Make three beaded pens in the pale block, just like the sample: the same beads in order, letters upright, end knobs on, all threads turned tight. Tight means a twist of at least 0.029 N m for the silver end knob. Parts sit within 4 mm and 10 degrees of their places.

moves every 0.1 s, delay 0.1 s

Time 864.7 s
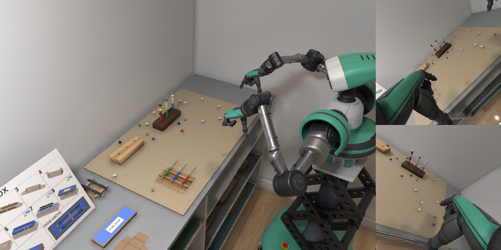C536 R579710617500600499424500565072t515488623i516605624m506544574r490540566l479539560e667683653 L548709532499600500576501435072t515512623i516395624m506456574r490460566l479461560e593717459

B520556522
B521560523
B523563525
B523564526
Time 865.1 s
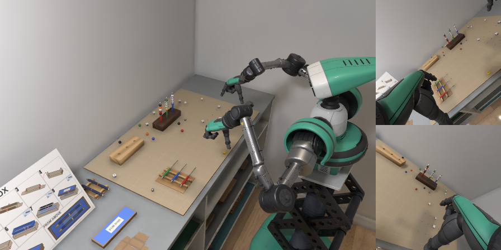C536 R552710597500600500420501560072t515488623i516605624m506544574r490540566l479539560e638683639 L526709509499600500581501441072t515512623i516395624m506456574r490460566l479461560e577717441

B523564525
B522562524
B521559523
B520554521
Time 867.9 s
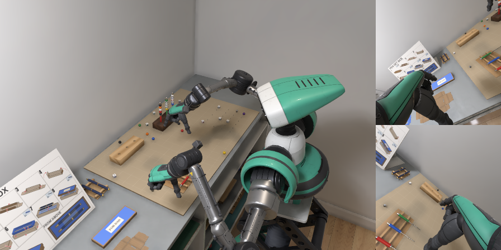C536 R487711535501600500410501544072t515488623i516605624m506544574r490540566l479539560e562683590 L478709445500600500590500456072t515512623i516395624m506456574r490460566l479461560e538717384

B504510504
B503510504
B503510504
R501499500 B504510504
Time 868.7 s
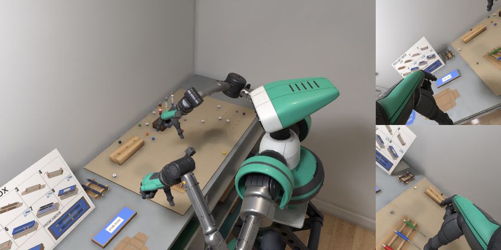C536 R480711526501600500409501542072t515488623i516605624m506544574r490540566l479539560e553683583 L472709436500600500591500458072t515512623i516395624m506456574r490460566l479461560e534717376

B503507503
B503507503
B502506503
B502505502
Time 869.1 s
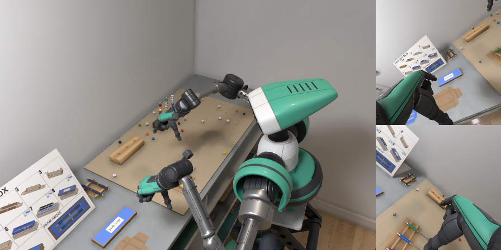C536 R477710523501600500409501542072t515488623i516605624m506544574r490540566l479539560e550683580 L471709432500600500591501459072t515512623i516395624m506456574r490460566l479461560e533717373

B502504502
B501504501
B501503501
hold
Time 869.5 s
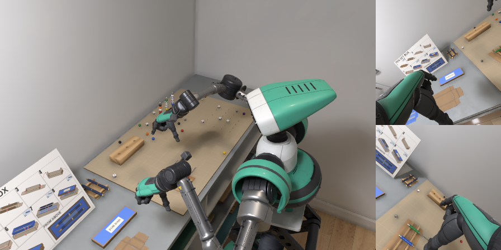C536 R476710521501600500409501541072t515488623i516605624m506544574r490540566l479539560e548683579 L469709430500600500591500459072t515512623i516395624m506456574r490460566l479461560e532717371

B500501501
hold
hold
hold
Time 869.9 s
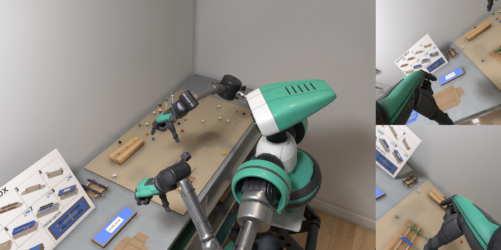C536 R476710521501600500409501541072t515488623i516605624m506544574r490540566l479539560e547683578 L469709430500600500591501459072t515512623i516395624m506456574r490460566l479461560e532717371

hold
hold
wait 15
B495500500
B488500500
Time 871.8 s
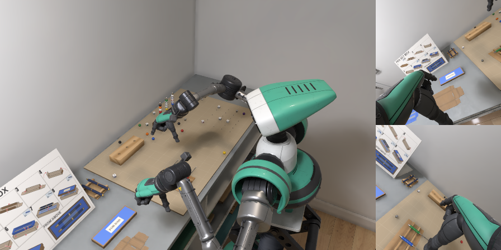C536 R476710520501600500409501541072t515488623i516605624m506544574r490540566l479539560e547683578 L469709430500600500591501459072t515512623i516395624m506456574r490460566l479461560e532717371

B487500500
hold
hold
hold
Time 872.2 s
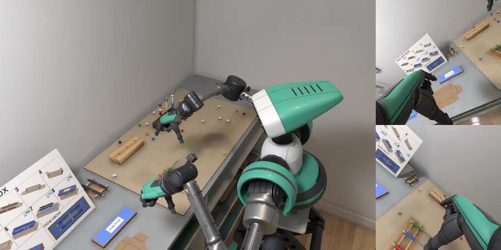C536 R480710518500600500409500541072t515488623i516605624m506544574r490540566l479539560e551683576 L474709428499600500591501459072t515512623i516395624m506456574r490460566l479461560e536717369

hold
hold
hold
hold
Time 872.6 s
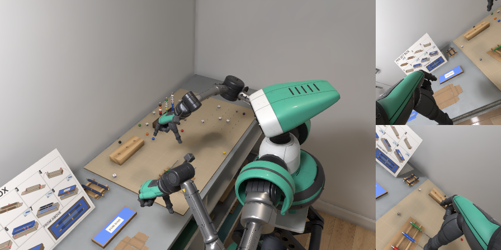C536 R479711519501600500409501541072t515488623i516605624m506544574r490540566l479539560e551683576 L472709428500600500591500459072t515512623i516395624m506456574r490460566l479461560e536717369

hold
hold
hold
B500501500
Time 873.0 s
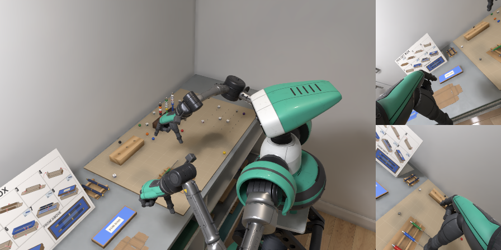C536 R479710519501600500409501541072t515488623i516605624m506544574r490540566l479539560e551683576 L473709428500600500591500459072t515512623i516395624m506456574r490460566l479461560e536717369

B501503501
B502505502
B503506502
B503507502
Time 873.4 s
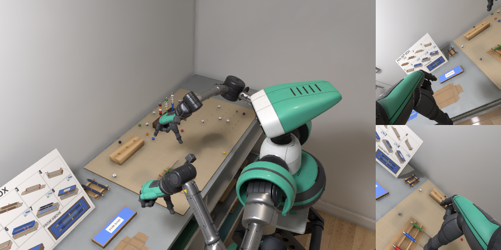C536 R479710518500600500409500541072t515488623i516605624m506544574r490540566l479539560e550683575 L473709427499600500591501460072t515512623i516395624m506456574r490460566l479461560e535717368

B503508502
B504509502
B504509502
B503509502
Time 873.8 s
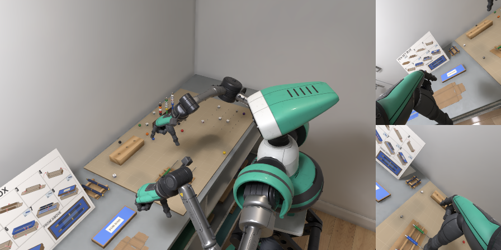C536 R475710514500600500408501540072t515488623i516605624m506544574r490540566l479539560e547683573 L470709424499600500592501460072t515512623i516395624m506456574r490460566l479461560e533717365

B503509502
B503508502
B503506502
B502504502
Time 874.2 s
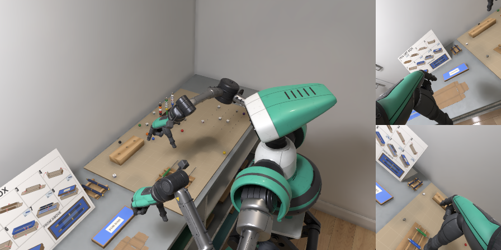C536 R472710511501600500408501540072t515488623i516605624m506544574r490540566l479539560e543683569 L467709420500600500592501461072t515512623i516395624m506456574r490460566l479461560e531717362

B501503501
hold
hold
hold
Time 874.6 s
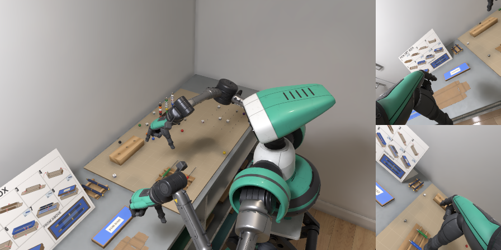C536 R471710509501600500408501539072t515488623i516605624m506544574r490540566l479539560e542683568 L467709418500600500592500461072t515512623i516395624m506456574r490460566l479461560e530717361

hold
hold
hold
hold
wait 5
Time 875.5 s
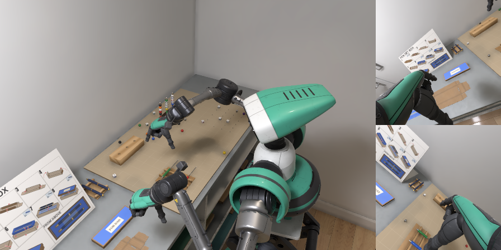C536 R471710509501600500408501539072t515488623i516605624m506544574r490540566l479539560e542683568 L467709418500600500592501461072t515512623i516395624m506456574r490460566l479461560e530717361

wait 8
B494500500
B488500500
B488500500
hold
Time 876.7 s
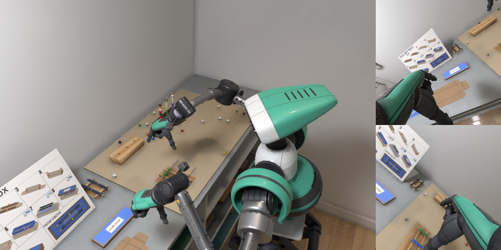C536 R474711508501600500408501539072t515488623i516605624m506544574r490540566l479539560e544683567 L469709417500600500592500461072t515512623i516395624m506456574r490460566l479461560e533717360

hold
hold
hold
hold
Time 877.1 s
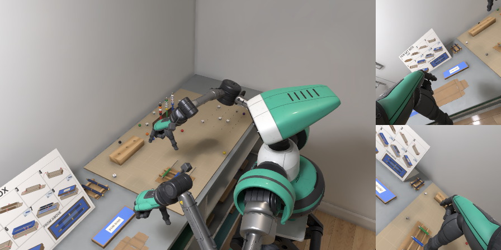C536 R474711508501600500408501539072t515488623i516605624m506544574r490540566l479539560e546683567 L470710417500600500592500461072t515512623i516395624m506456574r490460566l479461560e534717359

hold
hold
hold
hold
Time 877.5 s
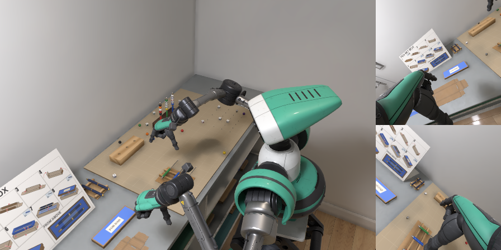C536 R475710508500600500408500539072t515488623i516605624m506544574r490540566l479539560e546683567 L471709417499600500592501461072t515512623i516395624m506456574r490460566l479461560e534717359

B501503501
B504513504
B509527509
B512536512
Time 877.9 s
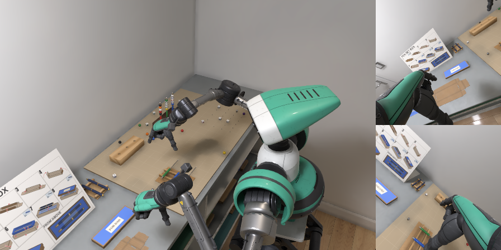C536 R473710505500600499408500539072t515488623i516605624m506544574r490540566l479539560e543683565 L469708414499600500592501462072t515512623i516395624m506456574r490460566l479461560e533717357

B512535511
B509525508
B504511504
hold
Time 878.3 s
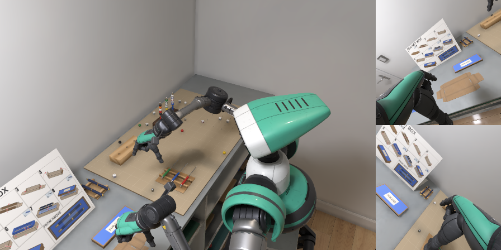C536 R460711488501600501407501536072t515488623i516605624m506544574r490540566l479539560e531683552 L459711397500600501594500465072t515512623i516395624m506456574r490460566l479461560e527717344

hold
hold
hold
hold
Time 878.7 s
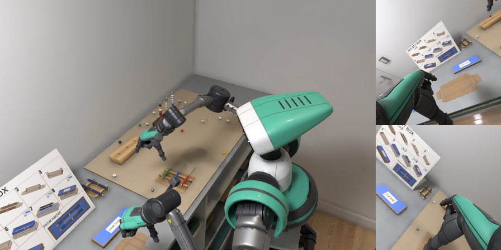C536 R462710491500600500407500536072t515488623i516605624m506544574r490540566l479539560e531683552 L461709400499600500593501465072t515512623i516395624m506456574r490460566l479461560e527717344

hold
hold
hold
hold
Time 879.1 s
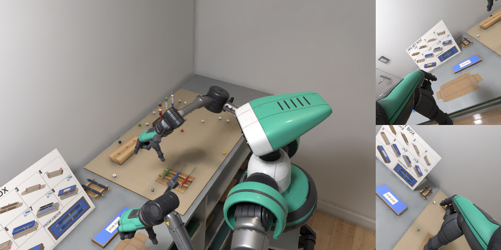C536 R462710490500600500407501536072t515488623i516605624m506544574r490540566l479539560e530683552 L461709399499600500594501465072t515512623i516395624m506456574r490460566l479461560e527717344

R499501499 L499502499
R499507499e499504501 L499506499e496510502
R499514501e497511502 L499513500e491522505
R499522501500500499500e495519503 L499521501500500499500e488532507
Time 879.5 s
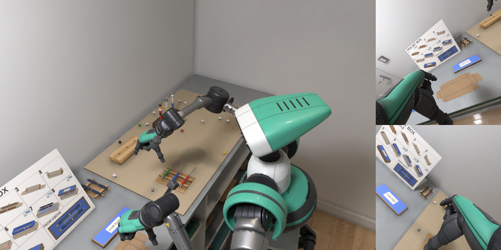C536 R462713490501600500407501536072t515488623i516605624m506544574r490540566l479539560e530683552 L461711399500600500594500465072t515512623i516395624m506456574r490460566l479461560e526718344

R498526501e494521504 L498525501e488536508
R499529500e494524505 L498528501e490538508
R500523500e494522504 L500524500e490533507
R500520500e494521504 L501521500e490530506
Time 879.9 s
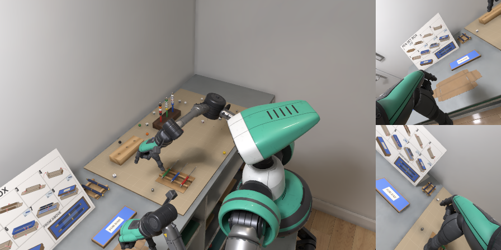C536 R461725490501600500407501536072t515488623i516605624m506544574r490540566l479539560e528693554 L460723400501600500593500465072t515512623i516395624m506456574r490460566l479461560e522734347

R501519500e493522503 L501519500e489528505
R501520500e493523503 L500520500e488529506
R500521500e492524504 L500521500e487531507
R500520499e492523503 L501520500e487530507
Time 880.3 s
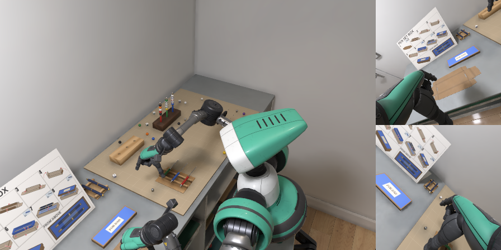C536 R461734490501600500407501536072t515488623i516605624m506544574r490540566l479539560e525703555 L460732399500600500594500465072t515512623i516395624m506456574r490460566l479461560e517748350

R502514499e493520502 L502515499e486526506
R503506499e495513501 L502507499500500501500e486517504
R502499499500500501500 L502500499e491507503
hold
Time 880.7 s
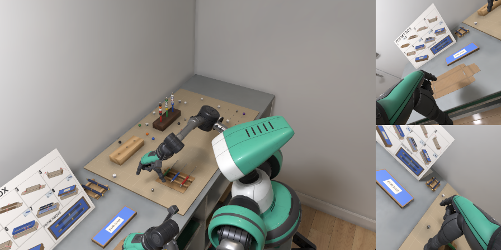C536 R462739490501600500407501536072t515488623i516605624m506544574r490540566l479539560e522711556 L461738399499600500593501465072t515512623i516395624m506456574r490460566l479461560e511759353

hold
hold
hold
R494499498496498502500t500504501i499496501
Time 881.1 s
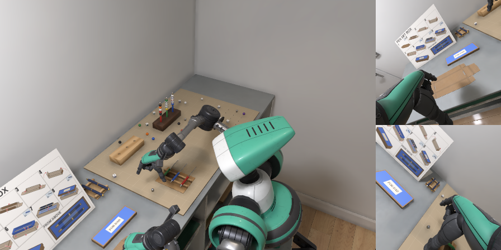C536 R462738490500600500407500536072t515488623i516605624m506544574r490540566l479539560e522710556 L461737399499600500593501465072t515512623i516395624m506456574r490460566l479461560e511759353

R490495494492496505500t500510501i499491501
R489493493491495507500t500511501i500489501
R489493493491494507500t500513500i500487500
R489492493491494507500t500512500i500487500
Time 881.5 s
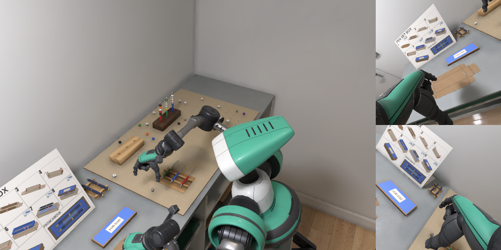C536 R458736487493599489405497530056t515498624i515595625m506544574r490540566l479539560e523712558 L461737399499600500593501465072t515512623i516395624m506456574r490460566l479461560e511759353

R490491494490494507500t500513500i500487500
R491490494490495508500t500514500i500487500
R492489494491495508500t500513500i500488500
R493488494491494507500t500510500i500488500
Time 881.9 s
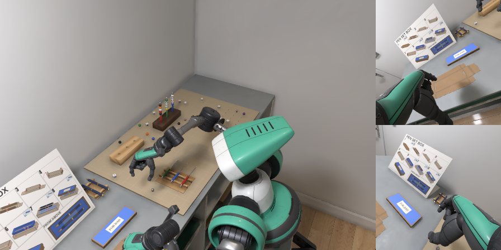C536 R453732484484595474403490523032t515514624i515579625m506544574r490540566l479539560e524716562 L461737399499600500593501465072t515512623i516395624m506456574r490460566l479461560e511759353

R493488495491494507500t500509500i500489500
R494486495491495508500t500508500i500496500
R495485495491495508500t500507500i500495500
R496485495491494508500t500508498i501489498m500500499r500501499l500500499
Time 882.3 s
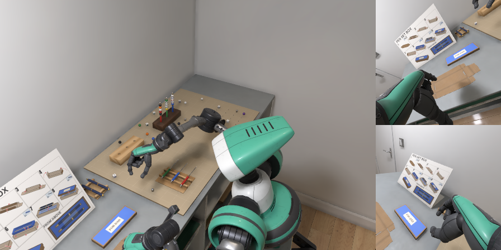C536 R450726481476589461403482517016t515525624i515568625m506544574r490540566l479539560e525720565 L461737399499600500593501465072t515512623i516395624m506456574r490460566l479461560e511759353

R496484496492494508500t499500500i500498500m501500500r500501500l501500500
R497484497491494507500t501507498i501494498m500500499
R498483497491494507500t502519494i503484494m500500498r500500498l500501498
R500483498492494508500t500501500i500499500m499500500r500499500l500501500
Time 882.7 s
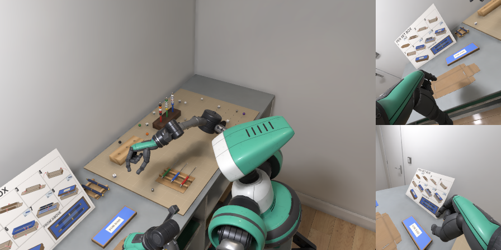C536 R448718478471580447404473511007t515531623i516561624m506544574r490541566l479539560e526723567 L461737399499600500593501465072t515512623i516395624m506456574r490460566l479461560e511759353

R500481498492494508500t501507498i501492498m500500499r500500498l500500499
R501481499491494508500t499488504i498512504m500500502r500500502l500500501
R502481499491494508500i498509502r500500501l500499501
R503481500492494509500
